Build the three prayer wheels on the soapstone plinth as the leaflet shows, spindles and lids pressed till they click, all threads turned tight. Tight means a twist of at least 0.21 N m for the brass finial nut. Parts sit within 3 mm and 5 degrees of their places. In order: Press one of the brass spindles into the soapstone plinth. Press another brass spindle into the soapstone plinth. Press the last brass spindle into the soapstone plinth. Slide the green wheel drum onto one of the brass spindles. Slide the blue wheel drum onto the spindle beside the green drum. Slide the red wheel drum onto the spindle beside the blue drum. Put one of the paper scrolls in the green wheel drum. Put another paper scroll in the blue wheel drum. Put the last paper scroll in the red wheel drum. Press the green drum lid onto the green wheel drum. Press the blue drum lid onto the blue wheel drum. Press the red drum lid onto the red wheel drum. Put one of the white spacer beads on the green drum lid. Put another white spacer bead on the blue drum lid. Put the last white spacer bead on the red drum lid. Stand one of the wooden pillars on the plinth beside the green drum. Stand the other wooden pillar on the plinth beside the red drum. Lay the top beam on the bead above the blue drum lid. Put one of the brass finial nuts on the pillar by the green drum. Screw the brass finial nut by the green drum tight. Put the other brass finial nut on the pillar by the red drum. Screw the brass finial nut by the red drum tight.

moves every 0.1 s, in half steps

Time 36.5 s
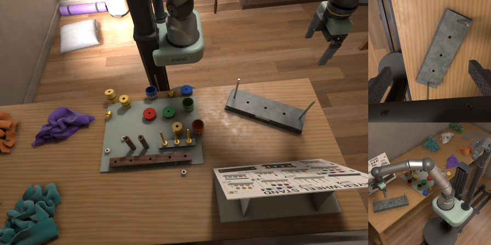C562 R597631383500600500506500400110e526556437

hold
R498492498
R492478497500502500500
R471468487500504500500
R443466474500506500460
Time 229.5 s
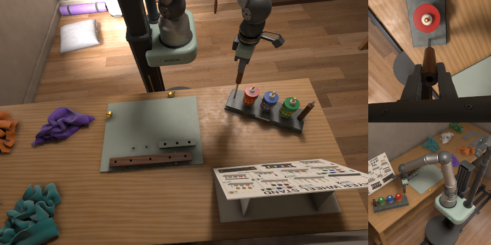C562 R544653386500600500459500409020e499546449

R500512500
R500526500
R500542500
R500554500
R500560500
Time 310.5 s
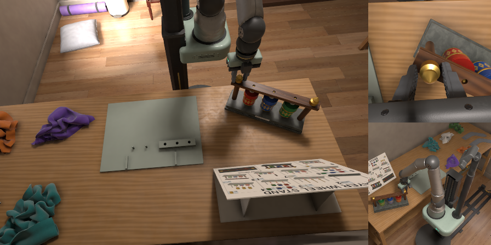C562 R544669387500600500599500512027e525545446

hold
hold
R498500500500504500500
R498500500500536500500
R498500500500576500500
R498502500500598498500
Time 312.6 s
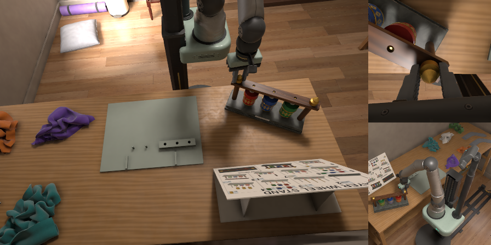C562 R544669387500600499400500494027e529545447

R498502500500604498500
R498502500500602500500e500500498
R498502500500602498500
R498502500500602498500
R498502500500602500500
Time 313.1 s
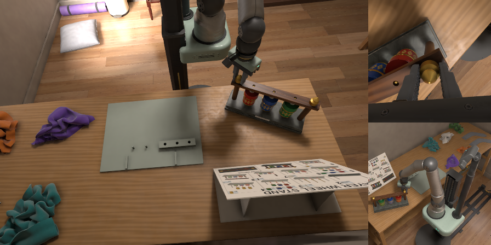C562 R544670387500600499439500579027e530545447

R498502500500602500500
R498502500500602498500
R498502500500604498500
R498502500500604500500
R498502500500602500500
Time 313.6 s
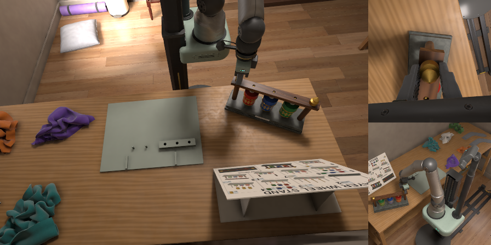C562 R544670387500600500532500595027e532545448

R498502500500602500500
R498502500500600500500
R498502500500578500500
R498502500500550500500
R498502500500536500500
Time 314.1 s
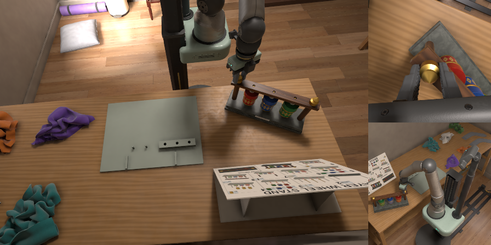C562 R544670387500600499589500545027e534545448

R498502500500532500500
R498502500500532500500
R498502500502532500500e522504504
R498502500500524500500e533506507
R498502500500512500500
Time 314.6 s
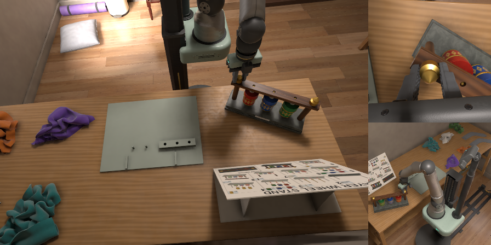C562 R544670387500600500598500518027e538546449

hold
hold
R500500500
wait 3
R500500500500500500510
R500500500500500500509
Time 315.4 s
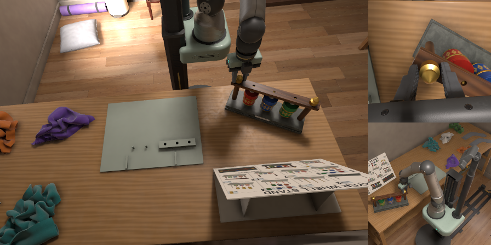C562 R544670387500600500599500516037e539546450

hold
hold
R500500500500486500500
R500500500500446500500
R498502500500412500500
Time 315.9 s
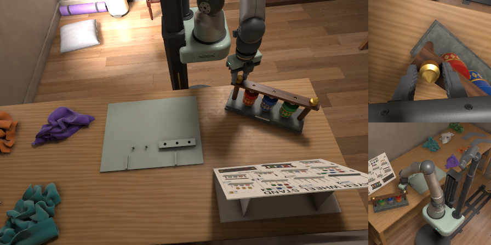C562 R544670387500600500591500542036e538546449

R498502500500398500500
R500500500500396500500
R500498500500396500500
R500500500500396500500
R500500500500396500500
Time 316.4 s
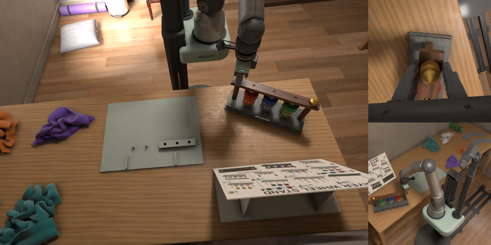C562 R544670387500600500514500599036e535545448

R500500500500396500500
R500500500500396500500
R500500500500396500500
R500500500500396500500
R500500500500396500500
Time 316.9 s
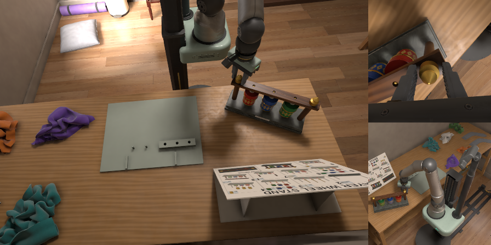C562 R544670387500600500425500566036e533545448

R500500500500396500500
R500500500498394500500
R500500500498396500500
R500500500500396502500
R500500500500396502500
